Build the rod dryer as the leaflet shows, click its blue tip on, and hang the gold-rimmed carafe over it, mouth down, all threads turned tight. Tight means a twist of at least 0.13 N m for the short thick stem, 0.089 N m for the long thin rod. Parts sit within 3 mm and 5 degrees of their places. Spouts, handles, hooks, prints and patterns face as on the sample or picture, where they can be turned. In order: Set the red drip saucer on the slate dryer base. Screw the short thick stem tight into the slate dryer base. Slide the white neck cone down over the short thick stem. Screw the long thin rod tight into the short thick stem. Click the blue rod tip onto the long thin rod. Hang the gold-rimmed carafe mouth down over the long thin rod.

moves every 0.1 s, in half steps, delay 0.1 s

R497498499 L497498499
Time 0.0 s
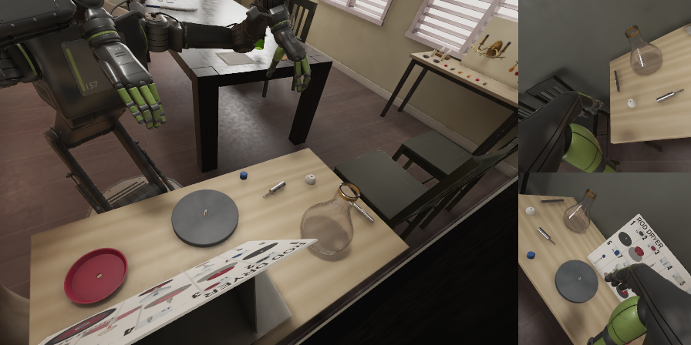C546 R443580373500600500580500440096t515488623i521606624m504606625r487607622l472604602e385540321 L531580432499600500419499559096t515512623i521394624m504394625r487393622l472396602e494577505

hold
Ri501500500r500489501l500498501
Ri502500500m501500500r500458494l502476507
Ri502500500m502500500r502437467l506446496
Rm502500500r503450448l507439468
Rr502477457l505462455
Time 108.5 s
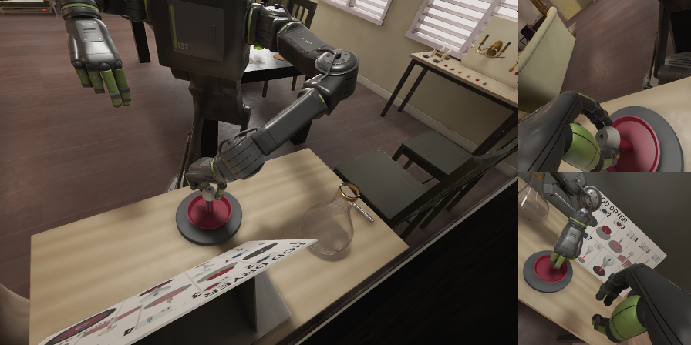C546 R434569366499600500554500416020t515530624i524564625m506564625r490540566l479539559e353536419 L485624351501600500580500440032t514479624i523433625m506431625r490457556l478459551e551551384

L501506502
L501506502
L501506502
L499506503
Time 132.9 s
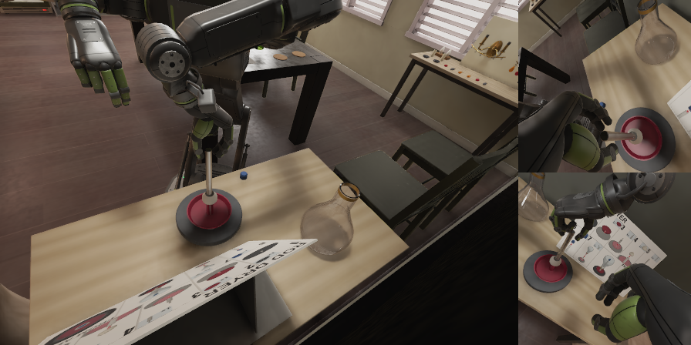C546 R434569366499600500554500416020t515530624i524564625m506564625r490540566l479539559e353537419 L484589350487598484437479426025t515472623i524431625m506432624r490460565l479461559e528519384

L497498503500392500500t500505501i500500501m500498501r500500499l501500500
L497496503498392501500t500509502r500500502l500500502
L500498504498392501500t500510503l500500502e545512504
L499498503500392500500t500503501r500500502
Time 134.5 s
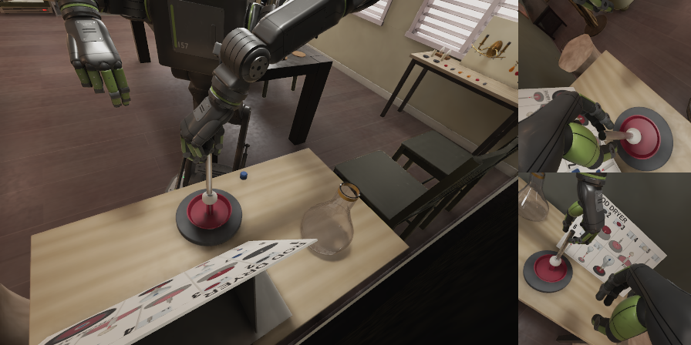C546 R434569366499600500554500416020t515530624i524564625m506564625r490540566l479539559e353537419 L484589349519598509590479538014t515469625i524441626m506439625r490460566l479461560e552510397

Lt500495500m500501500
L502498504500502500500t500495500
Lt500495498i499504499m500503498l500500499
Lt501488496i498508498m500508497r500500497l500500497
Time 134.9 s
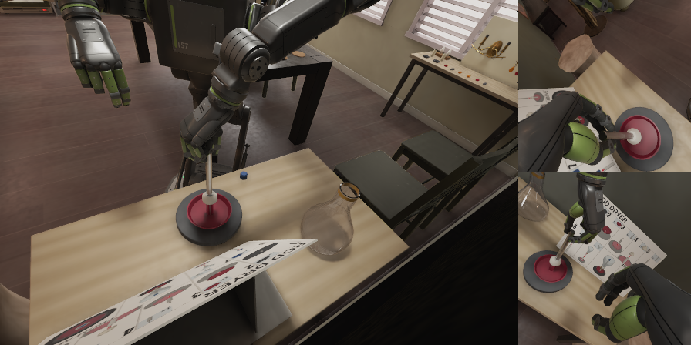C546 R434569366499600500554500416020t515530624i524564625m506564625r490540566l479539559e353537419 L484589349519598509590479537009t515465625i524443626m506439626r490460566l479461560e552510397

Lt502483493i498511496m499511495l501500497
Lt501484494r500500497
Lt501486495i498508497m499509496r500500497l501499497
Lt501489496i499505498m500508497r500500497
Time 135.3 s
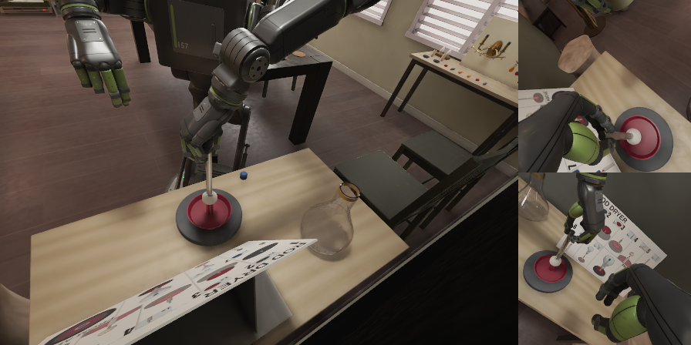C546 R434569366499600500554500416020t515530624i524564625m506564625r490540566l479539559e353537419 L484589349519598509590479537006t515464624i524446625m506440625r490460563l479461557e552510397

L501498502500502500500r500500497
L501498502500532500500r500500497l500500498
L499498503500574500500l500500498
L499496503500598500500
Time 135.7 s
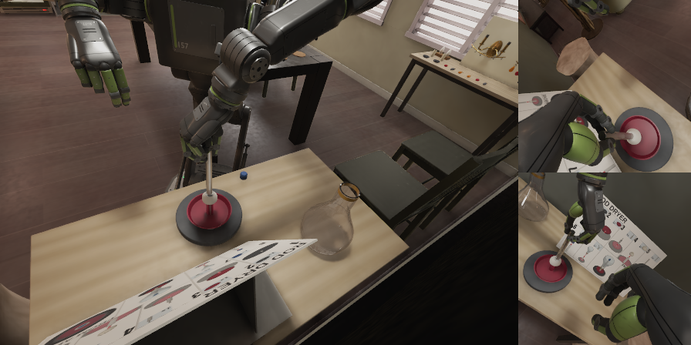C546 R434569367499600500554500416020t515530624i524564625m506564625r490540566l479539559e353537419 L484589349520598505595479521006t516464624i524446625m506441625r490460559l479460554e553516394

L499496503500606500500t500488496r500499498l500499498
L499496503500606500500t500486495i498506498m500508496
L500496504500606500500t500484494i498507498m500509496
L500496504500606500500t500483493i498508497m500510495r499499499l500499499
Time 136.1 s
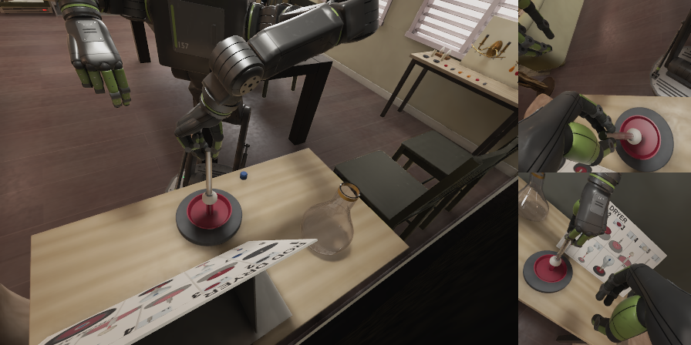C546 R434569366499600500554500416020t515530624i524564625m506564625r490540566l479539559e353537419 L484590349518598489583479448006t516464624i524445625m506441625r491459557l479459551e547525387

L500496504500606500500
L500496504500606500500t500482493i498508497m500511495r499498499e446508482
L502494504498606501500
L502494504497606499500
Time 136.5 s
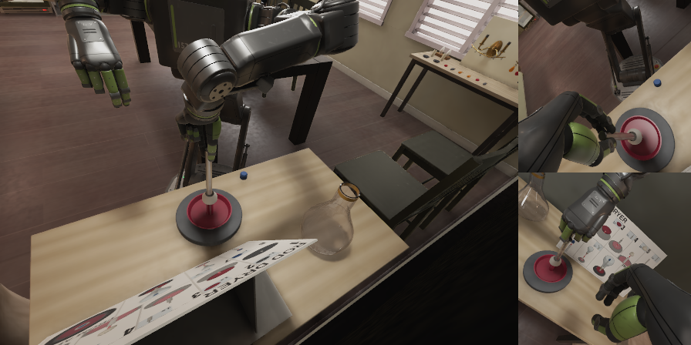C546 R434569366499600500554500416020t515530624i524564625m506564625r490540566l479539559e353537419 L484590349504598480522480405006t516464624i524446625m507441625r490458556l478458551e537528383

L502496504499606498500
L502496504499606498500e468492496
L503494501499606498500
L503494501497606499500e483470507
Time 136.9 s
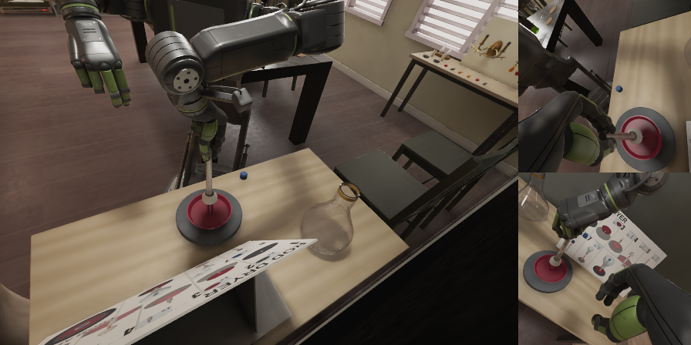C546 R434569366499600500554500416020t515530624i524564625m506564625r490540566l479539559e353537419 L484590349488598483448479417006t516465624i524446625m507441625r490457556l478458551e532527382

L503496501497606499500
L503496501499606498500e507476510
L503496501500606500500
L503496501498606501500
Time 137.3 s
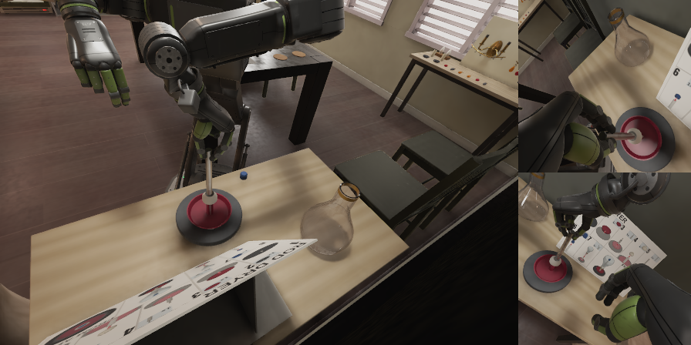C546 R434569366499600500554500416020t515530624i524564625m506564625r490540566l479539559e353537419 L484590349480598496405479478006t516465624i524446625m507441625r490457556l478458551e533522384

L503496501498606501500
L503496501498608501500e541492515
L503496501500608500500
L501496502500606500500
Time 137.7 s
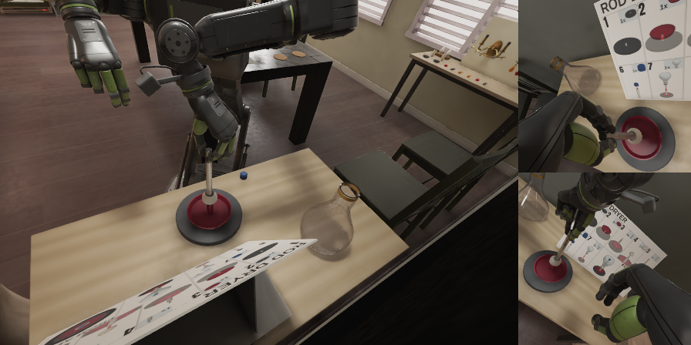C546 R434569366499600500554500416020t515530624i524564625m506564625r490540566l479539559e353537419 L484590349482598512418479553006t517465624i524446625m507441625r490457556l478458551e542521387

L501496502498606501500t499482493i498506497
L501496502499606503500
L501496502501606502500
L499496503501606502500
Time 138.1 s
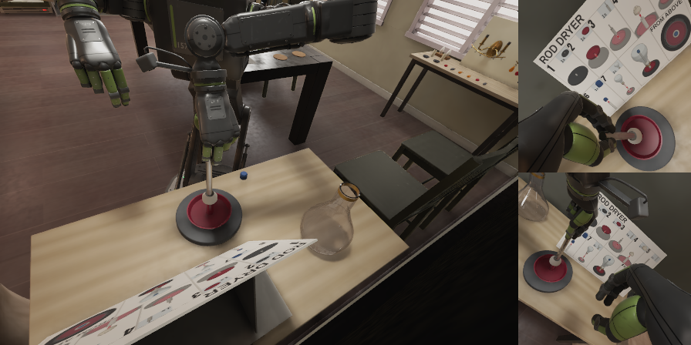C546 R434569366499600500554500416020t515530624i524564625m506564625r490540566l479539559e353537419 L484590349496598521479478595006t517465624i524446625m507441625r490457556l478458551e554525391

L499496503499608503500
L499496503499608503500
L499496503499604503500
L499496503499574503500
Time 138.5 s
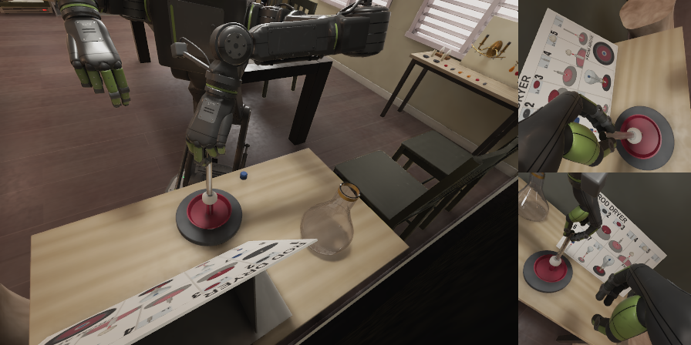C546 R434569367499600500554500416020t515530624i524564625m506564625r490540566l479539559e353537419 L484590349512598518553478582006t517464624i524446625m507441625r490457556l478458551e561532393

L500496500499532503500
L502496499501508502500
hold
hold
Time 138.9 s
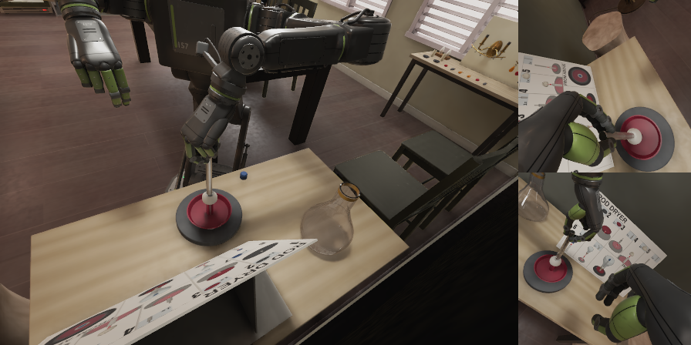C546 R434569367499600500554500416020t515530624i524564625m506564625r490540566l479539559e353537419 L484590349515598515572479566006t517464624i524446625m507441625r490457556l478458551e562534393

L503496501500496500500t498484494i498506498m499510495
L503496501500494500500t499493498i499503499m499505498
L503496501500486500500t500501500i500499500m500499500
L502496499500474500500t500503500i500497500m500497500e494484501
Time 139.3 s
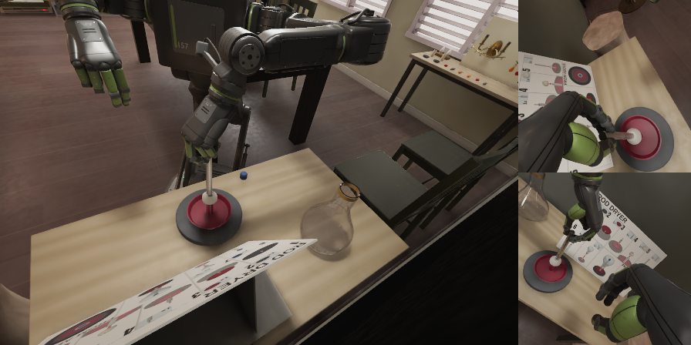C546 R434569366499600500554500416020t515530624i524564625m506564625r490540566l479539559e353537419 L484590349514598515570479568007t516465624i524445625m507440625r490457556l478458551e562534393

L504496498499442498500t500505500i500496500m501495500
L504496500499412498500t499507500i501491500m500493500r500502502l500501501
L503498501500396500500t499505500i500491500m500496500r500502506l501502505
L503498501500392500500i499492500m499499500r500500505l500502504
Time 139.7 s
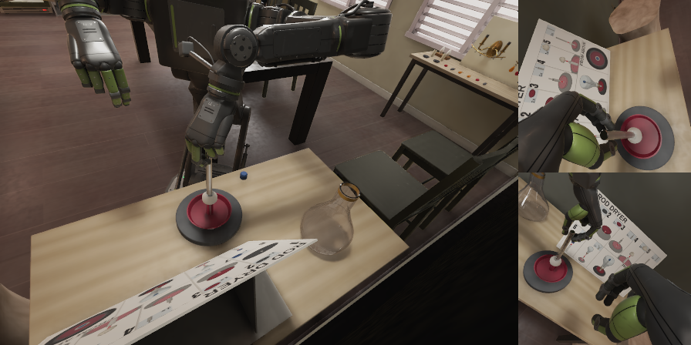C546 R434569366499600500554500416020t515530624i524564625m506564625r490540566l479539559e353537419 L484589349506598521529478593020t516471624i525438625m507434625r490459557l478459551e559529392

L503496503499390498500i499497500r500500503l500500504e447466484
L503498503499390498500i499501500r500500502l500501504
L502496504497390499500r500500502l501501504
L502498506499390498500r500500502
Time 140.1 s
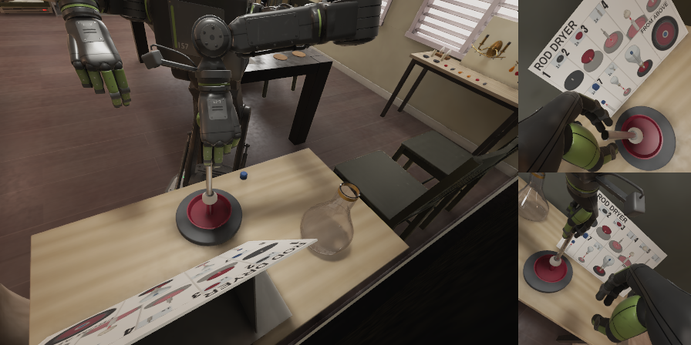C546 R434569366499600500554500416020t515530624i524564625m506564625r490540566l479539559e353537419 L484589349489598518452479585023t516472624i524434625m506434625r490459562l478461557e547523388

L502498506500392500500r500500502
L501498506500392500500r500500502
L501498506499390498500r500500502l500500501e450502485
L500498504499390498500
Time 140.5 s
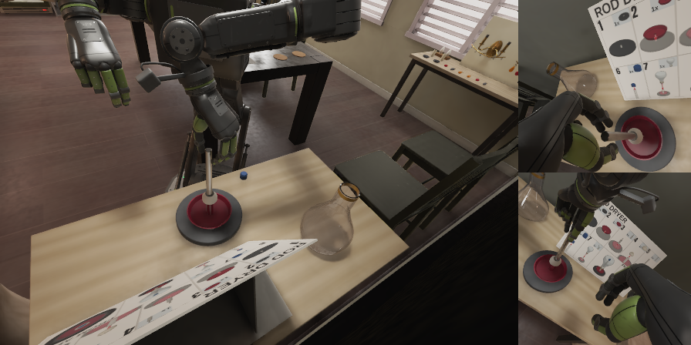C546 R434569366499600500554500416020t515530624i524564625m506564625r490540566l479539559e353537419 L484589349479598505405479523023t516472624i524435625m506434625r490459565l479461559e536523384

L500498504500392500500r500501501
L498498505500392500500e475510491
L498496505498392501500
L498498505497392499500
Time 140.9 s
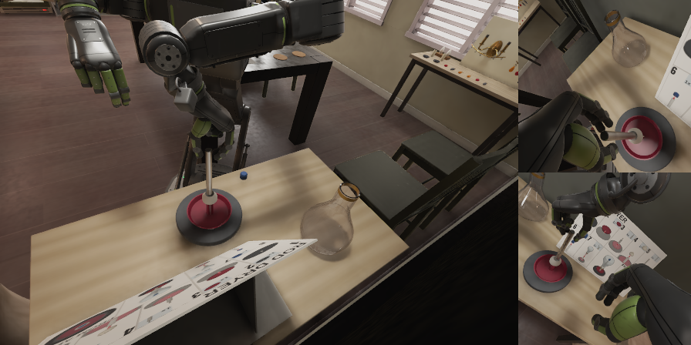C546 R434569366499600500554500416020t515530624i524564625m506564625r490540566l479539559e353537419 L484589349483598489418479446023t516472624i524435625m506434625r490460566l478461560e531525383

L500498504500390500500
L499498503500390500500
L498498501500392500500e521502504
L498498501500392500500
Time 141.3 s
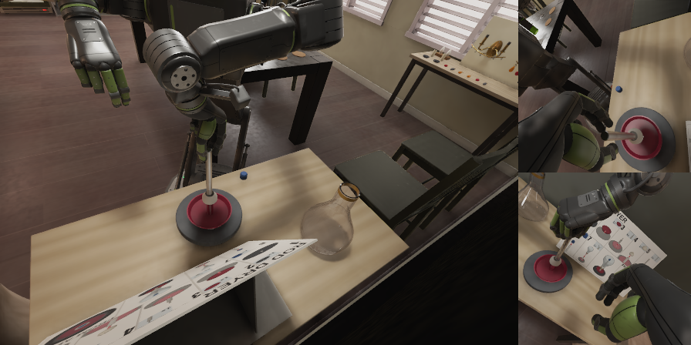C546 R434569366499600500554500416020t515530624i524564625m506564625r490540566l479539559e353537419 L484589349497598479483479404023t516472624i524435625m506434625r490460566l478461560e534527383

L498496501498392501500
L498498501498390501500
L498500501500390500500
L498498501500392500500e546478526
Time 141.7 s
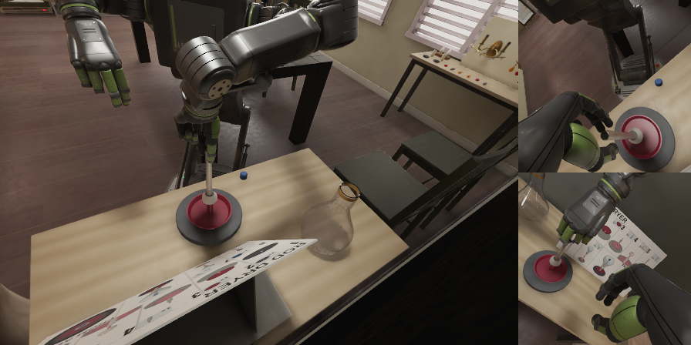C546 R434569366499600500554500416020t515530624i524564625m506564625r490540566l479539559e353537419 L484589349513598483559479422023t516472624i524435625m506434625r490460566l478461560e544525386

L500498500500392500500
L500496500500390500500
L500498500500390500500
L501498497500394500500t499497500i500504500m500505500
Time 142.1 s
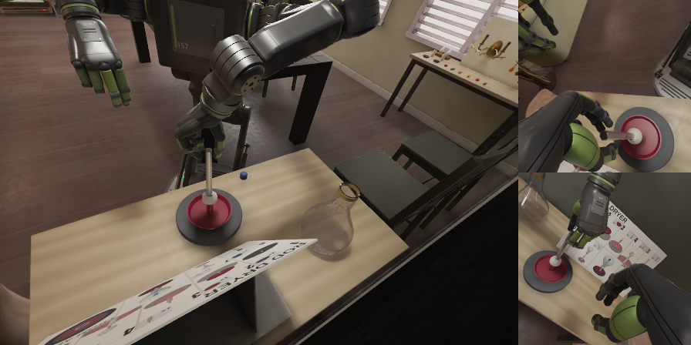C546 R434569366499600500554500416020t515530624i524564625m506564625r490540566l479539559e353537419 L484589349521598498597479490023t516472624i524435625m506434625r490460566l478461560e552517393

L500498500500422500500
L498498501498454501500t500496500i500504500m500505500
Lt500497500i500504500m500505500
L501498502t500497500i500504500m500505500
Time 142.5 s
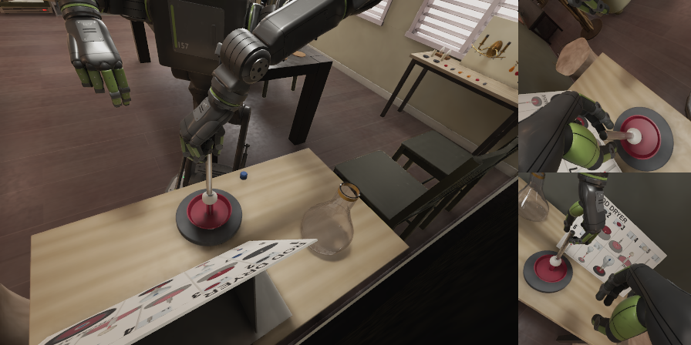C546 R434569367499600500554500416020t515530624i524564625m506564625r490540566l479539559e353537419 L484589349519598508591479536016t515469624i524438625m506439625r490460566l478461560e551510397

Lt500497500i500505500
Lt500497500m500501499
Lt500499500i500501500m500502499
Lt501493498i499503499m500505498r500500499l501500499
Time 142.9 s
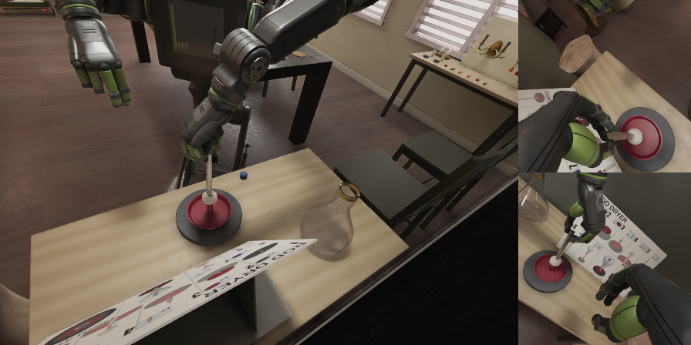C546 R434569366499600500554500416020t515530624i524564625m506564625r490540566l479539559e353537419 L484589349519598508590479537010t515467624i524442626m506442626r490460566l478461560e551510397

Lt501488496i498506498m499508497r500500497l501500497
Lt501488496i499507497
L500498504502520499500t501487496i499508497m499510496r500500497l501500497
L498498505500562500500t501487496r500500497l501499497
L499496507500594500500t501486495e503568462
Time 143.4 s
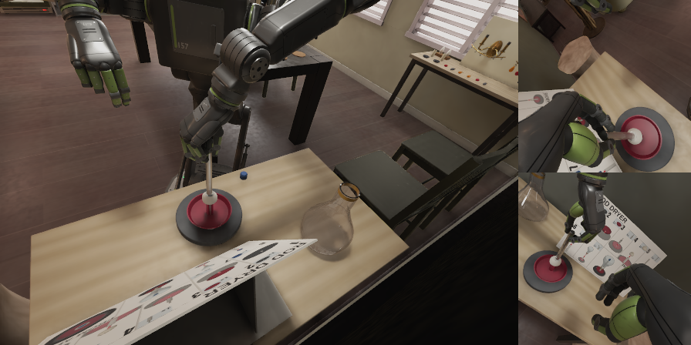C546 R434569366499600500554500416020t515530624i524564625m506564625r490540566l479539559e353537419 L484589349520598506594479526007t515465624i524443625m505444625r490460562l479461556e552514395

L501496506500604500500t501484494i498508497r500500497l500500498
L501496506500606500500r500499497l500500498
L501496506500606500500m500509496l500500498
L502496506500606500500t501484494r500499498l500499498
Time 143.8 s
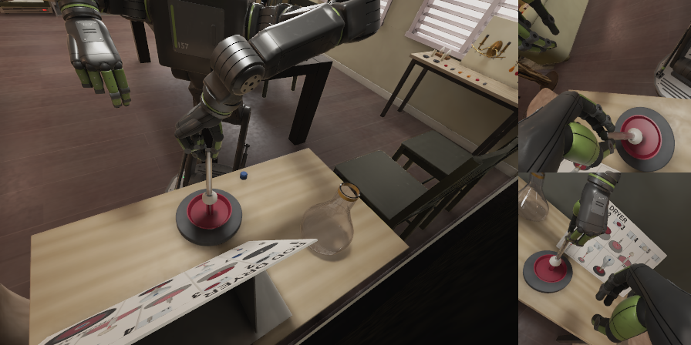C546 R434569366499600500554500416020t515530624i524564625m506564625r490540566l479539559e353537419 L484590349519598490586479453007t515465624i524443625m505444626r490460559l479461553e548525388

L502496506500606500500t501483494i498509497m500510495r500499498
L502496506500606500500l500499499
L504496505499606498500e446496486
L504496505499606498500r499499499l500499499
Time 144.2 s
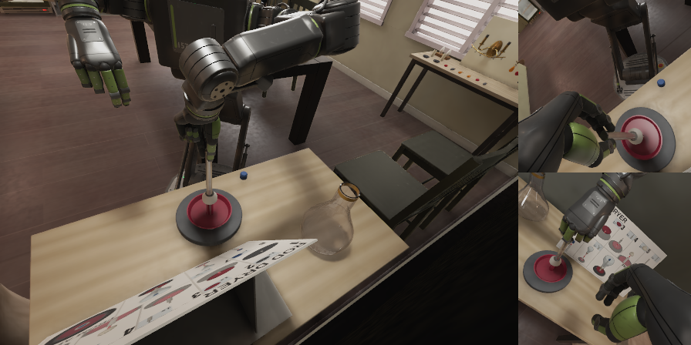C546 R434569366499600500554500416020t515530624i524564625m506564625r490540566l479539559e353537419 L484590349505598480527479406006t515465624i524443625m506444626r490459557l478459552e538528383

L505496502499604498500
L505496502500604500500e470494496
L505496502500606500500
L504496500500606500500
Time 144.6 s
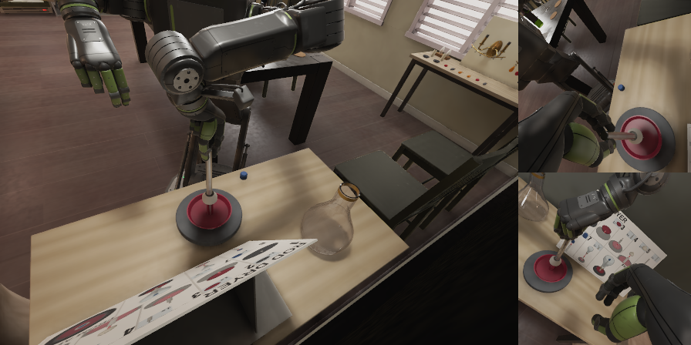C546 R434569366499600500554500416020t515530624i524564625m506564625r490540566l479539559e353537419 L484590349492598481461479410006t515465624i524443625m506444626r490458556l478459551e532527382

L504496500500604500500e496482506
L504496498500604500500
L504496498500604500500
L504496498500604500500e526486510
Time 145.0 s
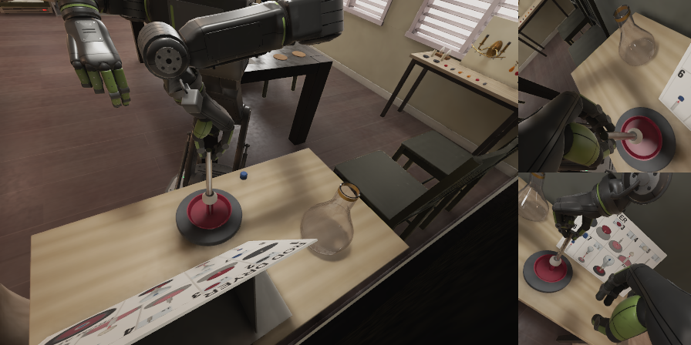C546 R434569367499600500554500416020t515530624i524564625m506564625r490540566l479539559e353537419 L484590349480598494406479474006t515465624i524444625m506444626r490458556l478459551e533523384

L502496499501606502500
L502496499501606502500
L501496497501604502500
L500496500500604500500e549500518
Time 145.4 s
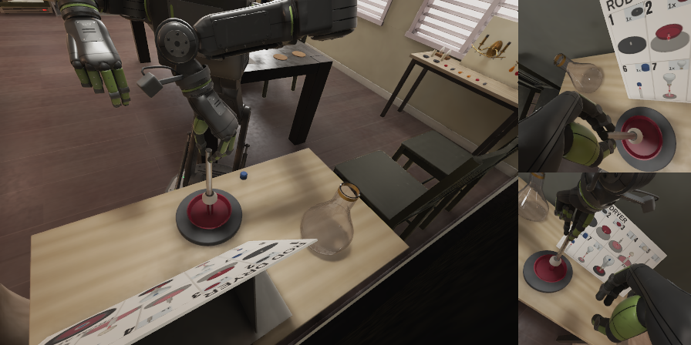C546 R434569366499600500554500416020t515530624i524564625m506564625r490540566l479539559e353537419 L484590349482598511415479548006t515465624i524444625m506444626r490458556l478459551e542522386

L498498501500604500500
L498498501501606502500
L496498502501606502500
L496498502501606502500
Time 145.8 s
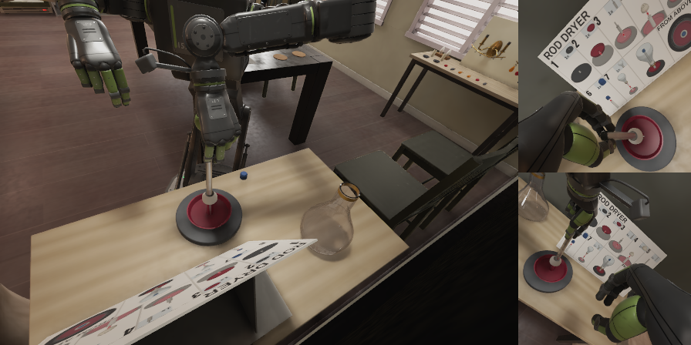C546 R434569366499600500554500416020t515530624i524564625m506564625r490540566l479539559e353537419 L484589349495598520474479594006t515465624i524443625m506444626r490458556l478459551e554525390

L495498504501606502500e544524516
L495496504501604502500
L496496506503602501500
L496496506503584501500
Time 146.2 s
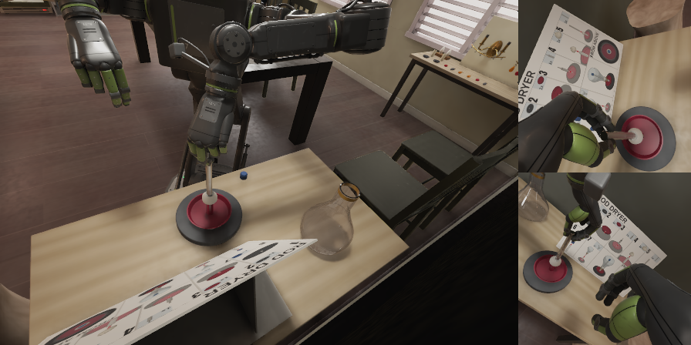C546 R434569366499600500554500416020t515530624i524564625m506564625r490540566l479539559e353537419 L484589349511598518548479585006t515465624i524443625m506444626r490458556l478459551e561531393

L497496503501546502500
hold
L500496504
hold
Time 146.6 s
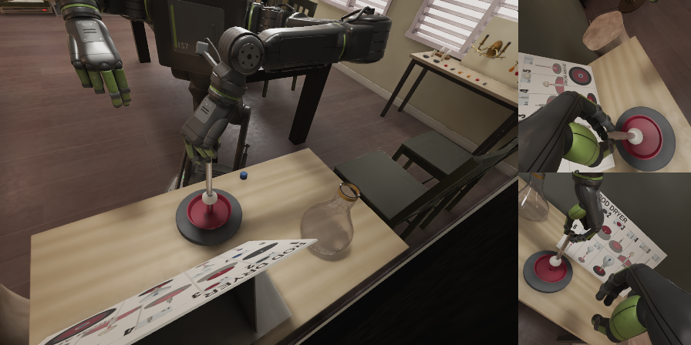C546 R434569366499600500554500416020t515530624i524564625m506564625r490540566l479539559e353537419 L484590349515598514571479567006t515465624i524443625m506444626r490458556l478459551e562533393

Lt500490497i499506498m500505498r500499500
L499496503502498499500t500498500i500501500m500501500r500499500
L499496503502494499500t500502500i500498500m500498500r500501500
L499496503500486500500t500504500i500496500m500496500r500501500
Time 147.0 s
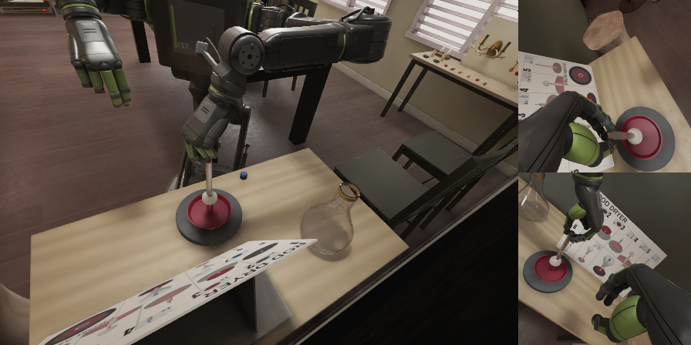C546 R434569366499600500554500416020t515530624i524564625m506564625r490540566l479539559e353537419 L484589349515598515570479568009t515467624i524442626m506443626r490458556l478459551e562533393

L501498502500466500500t500507499i500492499m500490499r500501501l500501501
L503498503500432500500t500507500i500492500m500490499r500501502l501502503e487476499
L505500502500406500500t500502500i500495500m500494500r500501506l501502505
L503498501499396498500m500499500r500501505
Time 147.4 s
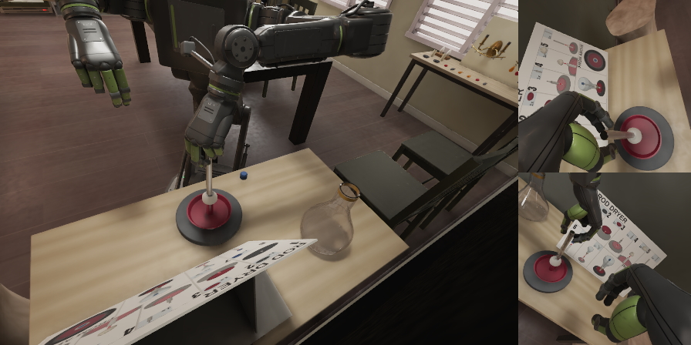C546 R434569366499600500554500416020t515530624i524564625m506564625r490540566l479539559e353537419 L484589349506598520533479592025t515473624i524434625m506433625r490459559l478461554e560529393

L503498501499392498500
L503498503500390500500r500500502l500500502e446472482
L503498503500388500500r500500502
L503498503499390498500r500500502l500500502
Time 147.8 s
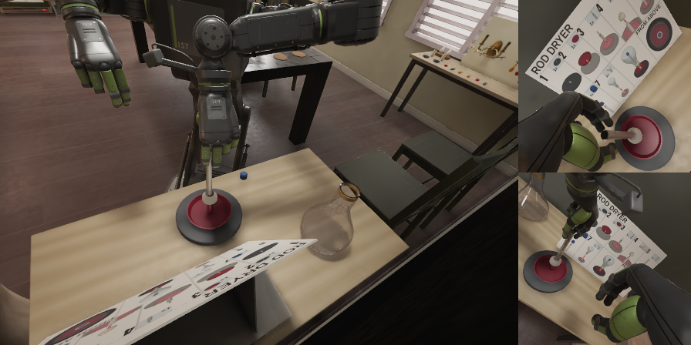C546 R434569366499600500554500416020t515530624i524564625m506564625r490540566l479539559e353537419 L484589349490598519455478587023t515472624i524434625m506434625r490460563l478461557e549523389

L504498505499390498500r500500502
L502498506500390500500r500500502l501500502e443492483
L501498506500392500500r500500502
L501496506499392498500
